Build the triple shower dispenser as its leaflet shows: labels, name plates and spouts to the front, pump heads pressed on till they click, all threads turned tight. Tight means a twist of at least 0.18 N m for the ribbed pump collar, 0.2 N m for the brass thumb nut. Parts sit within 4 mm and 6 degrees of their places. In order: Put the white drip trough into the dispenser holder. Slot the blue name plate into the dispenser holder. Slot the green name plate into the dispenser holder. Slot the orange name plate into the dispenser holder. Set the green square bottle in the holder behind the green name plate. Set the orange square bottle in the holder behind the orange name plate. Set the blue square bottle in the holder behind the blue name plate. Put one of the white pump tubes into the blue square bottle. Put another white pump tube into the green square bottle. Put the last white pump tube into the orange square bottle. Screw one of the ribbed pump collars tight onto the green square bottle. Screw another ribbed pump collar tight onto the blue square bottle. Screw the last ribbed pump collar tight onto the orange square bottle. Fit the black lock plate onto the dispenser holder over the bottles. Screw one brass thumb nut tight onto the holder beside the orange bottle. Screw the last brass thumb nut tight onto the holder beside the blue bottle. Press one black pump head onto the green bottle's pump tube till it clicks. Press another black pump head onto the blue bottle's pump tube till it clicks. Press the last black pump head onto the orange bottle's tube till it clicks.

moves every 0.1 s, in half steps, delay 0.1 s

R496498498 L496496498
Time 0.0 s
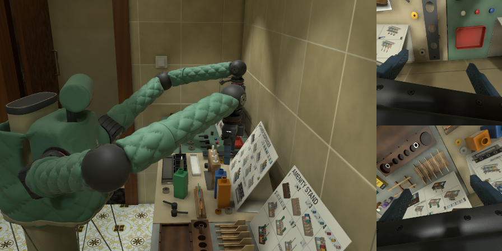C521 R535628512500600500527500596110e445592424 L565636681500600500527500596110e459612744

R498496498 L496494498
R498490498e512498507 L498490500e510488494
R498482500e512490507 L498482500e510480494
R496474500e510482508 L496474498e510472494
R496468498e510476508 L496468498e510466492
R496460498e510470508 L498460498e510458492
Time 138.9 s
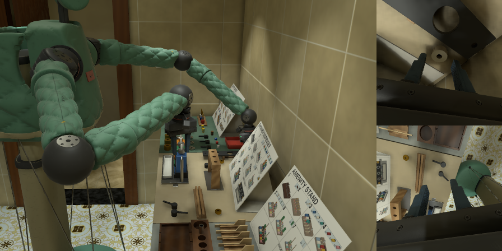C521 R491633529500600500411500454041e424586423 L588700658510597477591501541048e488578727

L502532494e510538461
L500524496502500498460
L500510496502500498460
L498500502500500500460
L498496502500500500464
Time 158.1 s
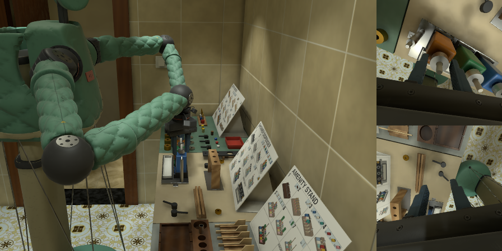C521 R491633529500600500411500454041e424586423 L489672657500600500540500408041e460561766

L496498502500384498500
L498498502500382498500
L498500502500382500500e492532504
L498498502500382500500
L498498500500384500500e494528502
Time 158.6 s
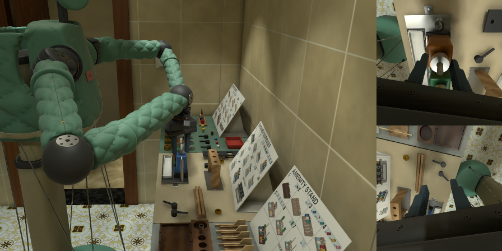C521 R491633529500600500411500454041e424586423 L489672657500600500600500490041e456569769

L496500500500382500500
L498498502500382498500e492528502
L498498502500384498500
L498498502500382500500e492526502
L496500502500382500500
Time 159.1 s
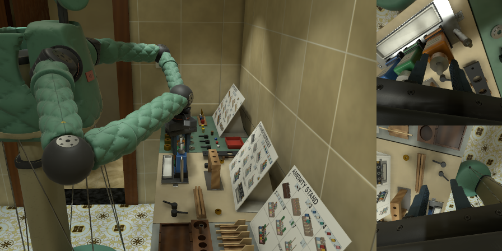C521 R491633529500600500411500454041e424586423 L489672657500600500558500581041e453576771

L498498500500384500500
L498498500500382498500e492530500
L498498502500382498500
L498498502500384498500e492524500
L498498502498382500500
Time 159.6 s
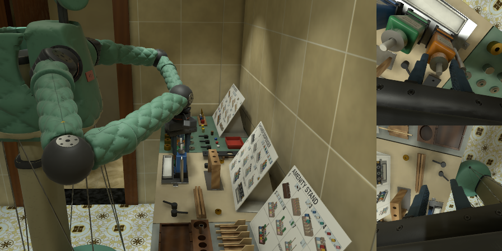C521 R491633529500600500411500454041e424586423 L489672657500600500467500594041e450583772

L498498500498394500500
L498500502500420500500e496518500
L498498502500448500460
L498498502500476498500
hold
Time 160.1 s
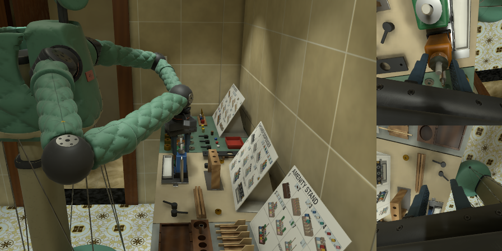C521 R491633529500600500411500454041e424586423 L489672657500600499405500531035e447588772

hold
L498498500500518500500
L498498500500552500500
L498498502500584500500e516482493
L498498502500606500500
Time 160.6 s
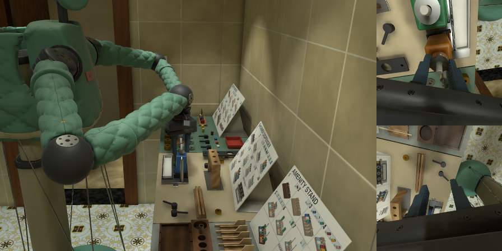C521 R491633529500600500411500454041e424586423 L489672657500600500409500542031e447588772

L498498502500612500500e518474493
L498498500500616500500
L496498502500618500500e520470491
L496498502500620500500
L496498502500616502500
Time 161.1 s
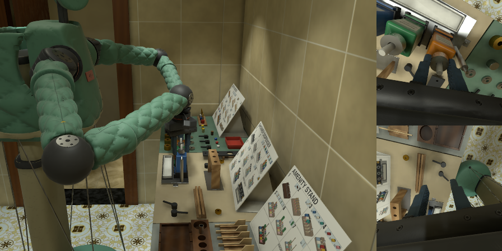C521 R491633529500600500411500454041e424586423 L489672657500600500488500599031e451581771

L498498502500618502500e519478487
L498498502500618502500
L498498500500620500500e521470487
L496498500500616500500
L496498502500616502500
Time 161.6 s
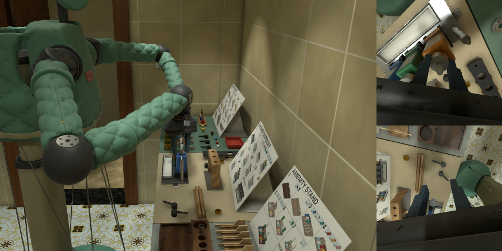C521 R491633529500600500411500454041e424586423 L489672657500600501580500560031e454574770

L496498502498618502500e517472487
L496498502500620502500
L496498502500618502500
L496498502500616502500e519472485
L496498502500618502500
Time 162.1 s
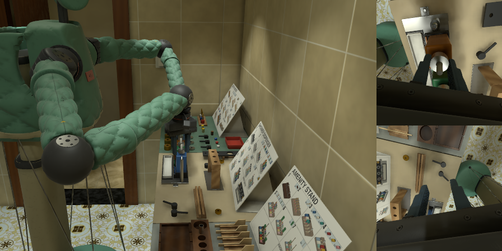C521 R491633529500600500411500454041e424586423 L489672657501600500592500460031e458567768

L498498502500618500500e521468481
L498498502500616500500
L498498502500618500500
L498498502500616500500e519470481
L498498502500616500500
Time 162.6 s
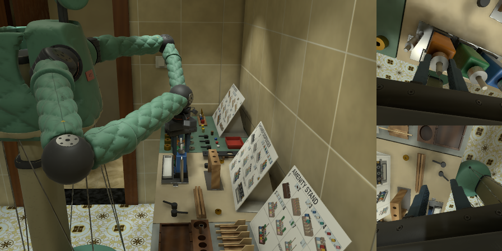C521 R491633529500600500411500454041e424586423 L489672657500600500509500400031e461559765

L498498502500614500500e511490487
L496498502500600500500e502508498
L496496502500572500500
L498496502500538500500
hold
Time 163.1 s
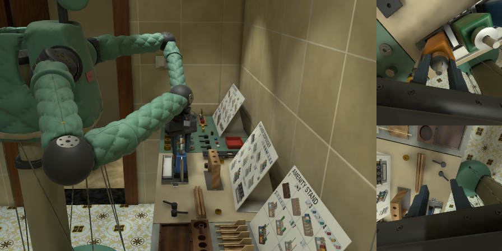C521 R491633529500600500411500454041e424586423 L489673657500600500432500426032e462555764

hold
L498498500500522498500
L498498500500538498500
L498498500500532500500
hold
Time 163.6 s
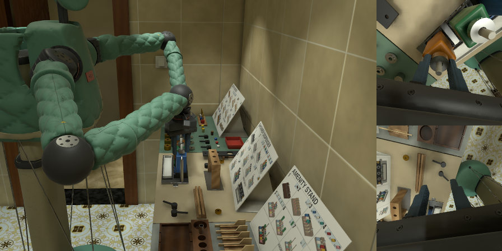C521 R491633529500600500411500454041e424586423 L489672657501600500418501443032e463554763

hold
hold
L496498502500502500510
L496498502500502500509
hold
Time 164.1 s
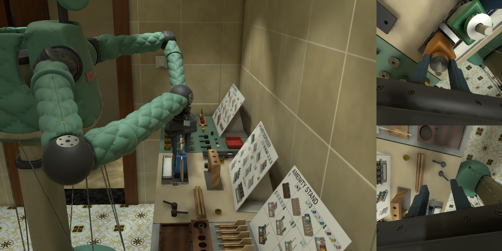C521 R491633529500600500411500454041e424586423 L489672657500600500415500447042e463554763

hold
L498482502
L498454502
L502428502498496500500
L506416504500490500500
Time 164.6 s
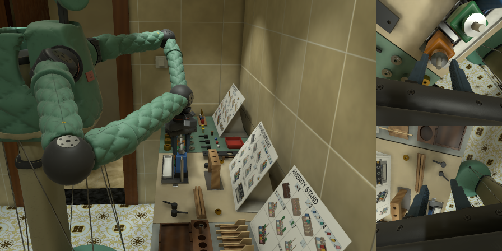C521 R491633529500600500411500454041e424586423 L489667657500600500415500448041e462552764

L531424511500478500507
L569452519500468500500e502478494
L601484523500460500512e515492485
L613514527500458500500e525510479
L615536529500456500505e531524475
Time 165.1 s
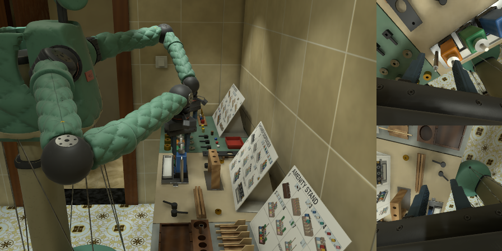C521 R491633529500600500411500454041e424586423 L505655660500600500431500428053e460544766

L609544529500456500500e535530470
L607550527500456498505e542534460
L605554527500458498500
L603558527500458498505
L603562527500456498500e546552452
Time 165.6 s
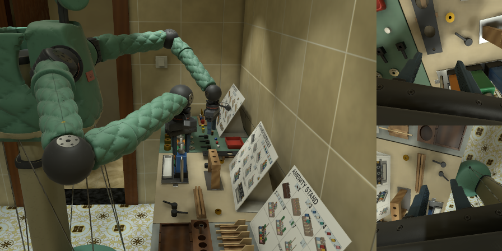C521 R491633529500600500411500454041e424586423 L534667667499600500463500407068e467551759

L601566525500456498504e547550446
Re510508506 L593568524502458498500
L573568519502466498500
L545558510500478498500
L516548507500488498500
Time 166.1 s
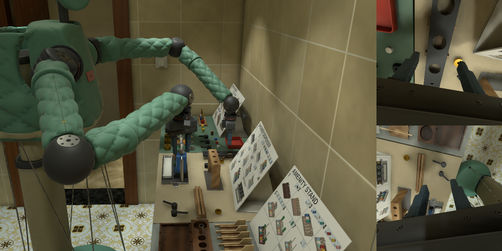C521 R491633529500600500411500454041e424586423 L558685672499600500498500400072e477562747

L504522506
L498504504500498498500
hold
hold
L498520500
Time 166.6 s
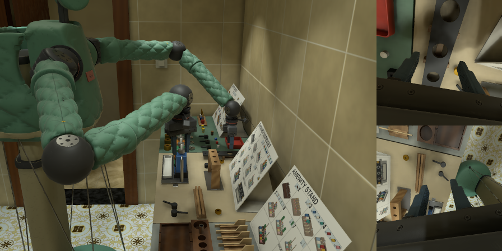C521 R491633529500600500411500454041e424586422 L559689673500600500502500400072e478566745

L498540500
L498548500
L498542500
L498538500
L498532502500500498460e513528475
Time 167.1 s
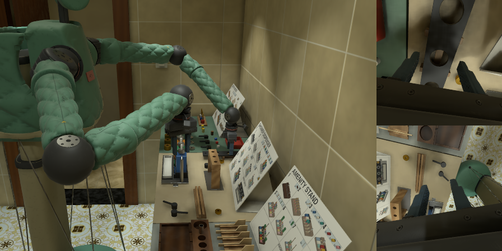C521 R491633529500600500411500454041e424586423 L560700673500600500502500400072e479572743

L498520502500500498460
L498504502500500498460
L498498502500500500460
L498494502500500500490
L496472500500496500490
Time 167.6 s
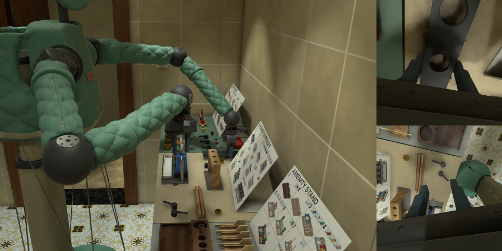C521 R491633529500600500411500454041e424586423 L559703673500600500502500400055e480575741

L490446496500490500490
L473422489500474500500e495460514
L453412480500458500500e493452516
L436402469500448500500e489448521
L424400464500442500500e487450521
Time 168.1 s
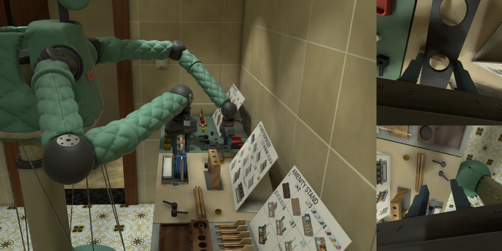C521 R491633529500600500411500454041e424585422 L553687669501600500524500403055e478566746

Re512508507 L416410460500440502500e487458519
L412408456498438500500e485456519
L408422456500440502500e489466513
L406426454500442502500e492468506
L398434451500440502500e494476504
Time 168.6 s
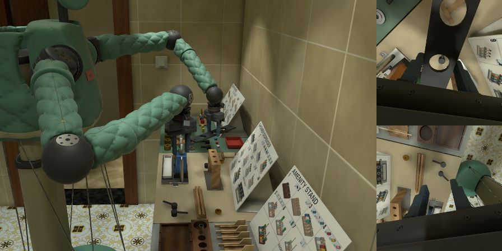C521 R491633529500600500411500454041e424585423 L531665658501600501571500430055e472552754

L395440447500440502500e498476502
L387452445500440502500e504484496
L385464443500440500500e510496490
L385486443498440500500e517510479
L395504449498444502500e523518475
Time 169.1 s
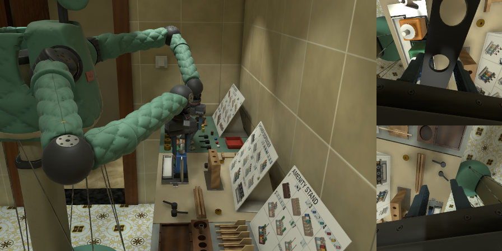C521 R491633529500600500411500454041e424586423 L504653644501600501597499476055e470546755

L420528462500458502500
L453542478500474500500
L480532493498488500500
L492510500
hold
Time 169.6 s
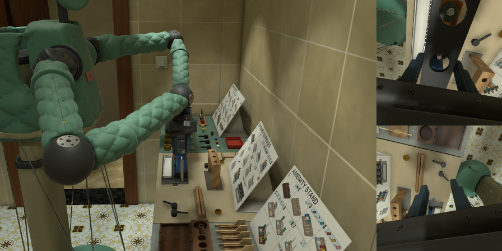C521 R491633529500600500411500454041e424586423 L490660637500600500600500504055e474552751

L496496502500500500500
Re510514506 L496500500
L498518500502500500500
L498538500
L500548502
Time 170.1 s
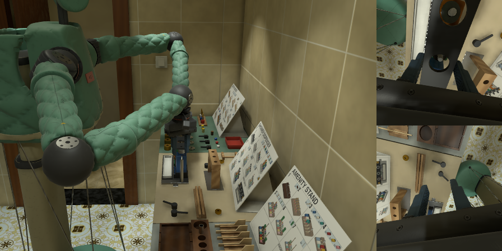C521 R491633529500600500411500454041e424587423 L490663637500600501600500504055e475554750

L498550502
L496548502500498498500
L496540502e511524483
L498528502
L498514502500500500500
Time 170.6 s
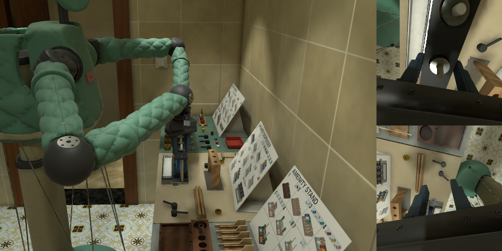C521 R491633529500600500411500454041e424586423 L490675637501600501600499504055e477562748

hold
hold
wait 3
L498498502502500500510
L498498502502500500509
hold
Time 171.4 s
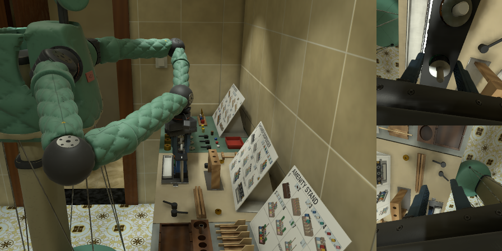C521 R491633529500600500411500454041e424586423 L490676637500600501600500504055e477563747

hold
hold
hold
L496482502
L496452502
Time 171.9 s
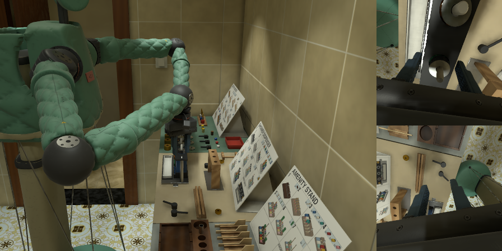C521 R491633529500600500411500454041e424586423 L490676637500600502600500504064e477563747

L498422502500494500500
L502408502500486500500e491450512
L525422511500464500494e487464517
L565446523500432500500e487484515
L596486534498410500490e491504512
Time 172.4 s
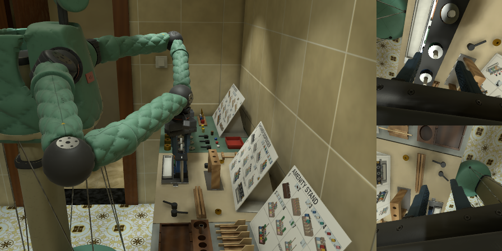C521 R491633529500600500411500454041e424587423 L494658638500600502597499523064e474553751

L610526539498404500500e500526502
L608554539500404500496e510542492
L604568537500404500500e513552485
L602574535500402498496e517562477
L600576535500402498500e519562473
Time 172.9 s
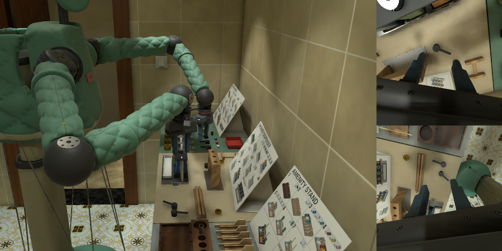C521 R491633529500600500411500454041e424587423 L522668647498600501546500589046e473559752

L598580535500400496496e521558469
L590586534500404496500e524566461
L571580525500420498500e520564463
L545576516500442498500e516560465
L520556509500468498500e513542473
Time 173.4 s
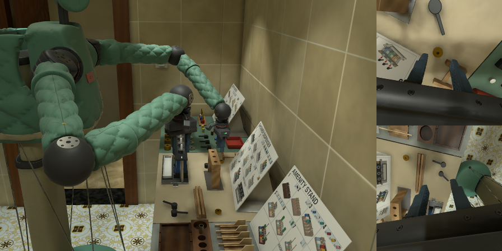C521 R491633529500600500411500454041e424587423 L544689655498600500467500594042e477573746

L504526506e507524484
L498504502500498498500
hold
hold
hold
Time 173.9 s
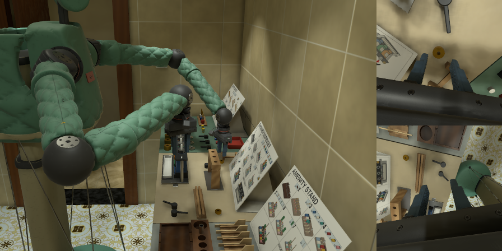C521 R491633529500600500411500454041e424586422 L546694655499600500458500591042e478578744

hold
L500498502
hold
hold
hold
L498518500
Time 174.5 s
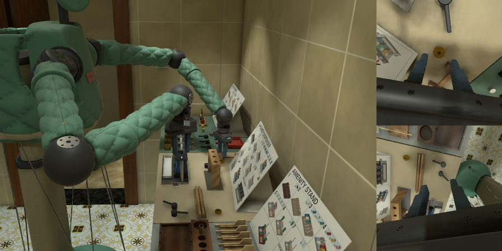C521 R491633529500600500411500454041e424586423 L546694655499600500458500591042e478578744

L498536500500500498500
L496544500
L498536502
L498534502
L498530502e511522477
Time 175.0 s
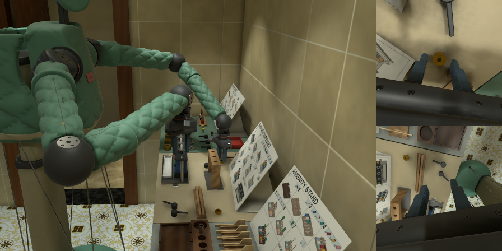C521 R491633529500600500411500454041e424586423 L546703655500600500458500591042e478583742

L496518502
hold
L498498502
L498498502500500500460
L498498502500500500460
L498496500500500500460
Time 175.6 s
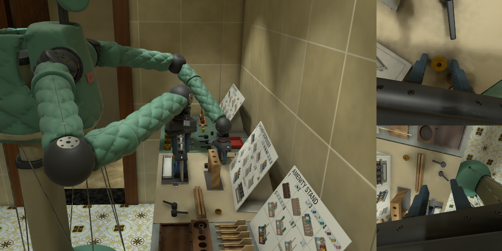C521 R491633529500600500411500454041e424587423 L546707655500600500458500591042e479585741

L498496500500500500463
hold
L498498502
L498494502
L496474502500498500500
L490452504500494500500
L472434509500484500500
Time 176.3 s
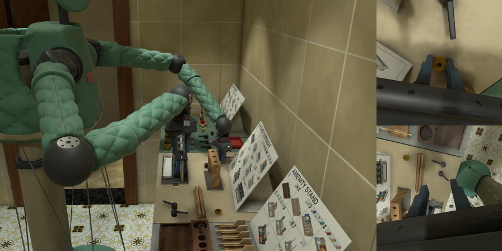C521 R491633529500600500411500454041e424587423 L546706655500600500458500591024e479584741

L449428516500474500500e480466537
L429422521500468500500e470458549
L415422526500464500500e463462554
L409422528500462500500e455466558
L409422526500460502500e451470558
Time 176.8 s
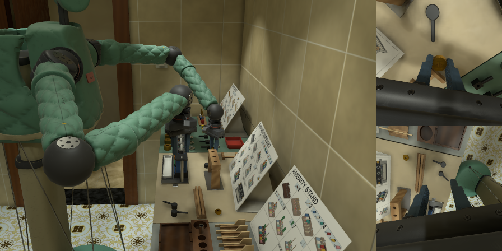C521 R491633529500600500411500454041e424587423 L532687659501600500438500579024e471574754

L405424529500460502500e447472559
L407428528500462502500e445474557
L403430529500462502500e441474557
L401432529500460502500e440478551
L401436529500460500500e436480551
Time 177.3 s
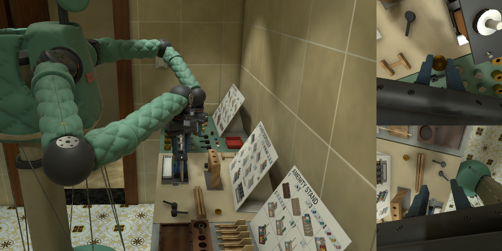C521 R491633529500600500411500454041e424587422 L509668666500600500415500553024e455566770

L405446529500464500500
L429478521500474502500
L457510514500484502500
L480518507500492502500
hold
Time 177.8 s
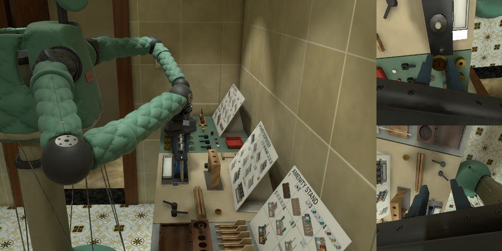C521 R491633529500600500411500454041e424586423 L489660671500600500404500528024e441564781

hold
L496498500
hold
hold
L496498500
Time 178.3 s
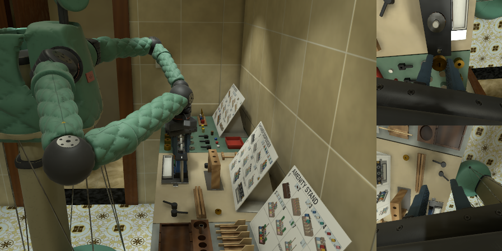C521 R491633529500600500411500454041e424586423 L489661672500600500404500527024e440564781

L496498500
hold
hold
hold
L498514500
L498532500
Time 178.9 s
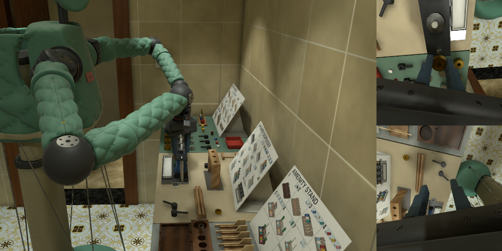C521 R491633529500600500411500454041e424586423 L488661672500600500404500527024e440564781

L498540500e519518485
L500536502e516514489
L500524502e512512491
L498514500500500498500e512506491
L496510500e510506494
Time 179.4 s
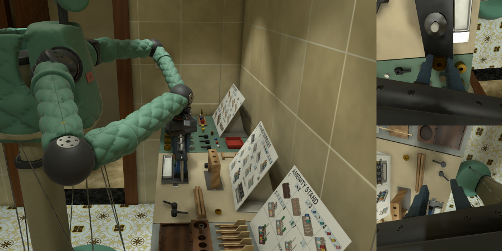C521 R491633529500600500411500454041e424586423 L489670672500600500404500527024e442568780

L498506500
hold
L496500500
hold
hold
L496500500500538500500
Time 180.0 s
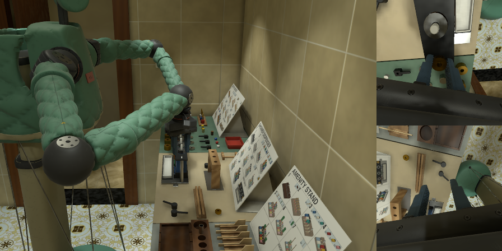C521 R491633529500600500411500454041e424587423 L489672672500600500404500527024e443569779

L496500500500576500500e516488489
L496500500500600500500
L496500500500612500500e518480489
L496500500500616500500
L496500500500618500500e521478485
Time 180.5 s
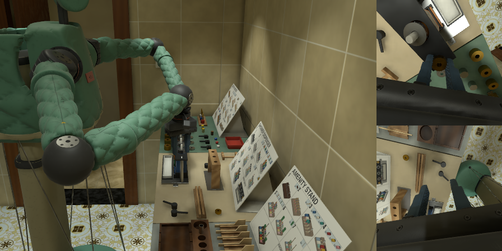C521 R491633529500600500411500454041e424586423 L489672672501600500440501580024e444565779

L496500500500618500500
L496500500500616500500e519478487
L496500500500618500500
Re508506506 L496500500500618500500e523474483
L496500500500616500500
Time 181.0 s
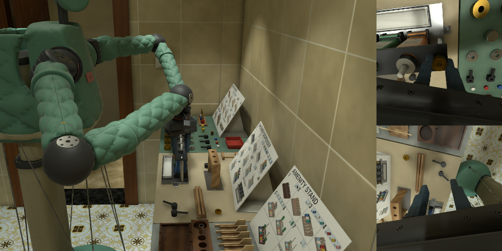C521 R491633529500600500411500454041e424586423 L489672672500600499538501592024e447559777

L496500500500618500500e523476481
L496500502500616500500
L496500502500618500500e521474483
L496500502500616500500
L496500500500618500500e527468477
